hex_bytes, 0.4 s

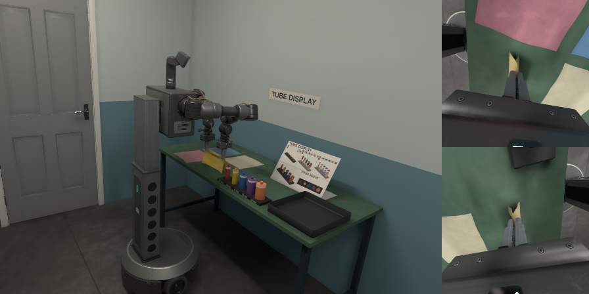R 70 715 2068, 0 100 0, -79 0 -61, 3. L -57 715 2234, 0 100 0, 79 0 61, 3. Base. Camera 1636, 2 30 95, 100 -7 0

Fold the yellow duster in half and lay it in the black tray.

803801586800800800F518067FC58E800800800F87800800800
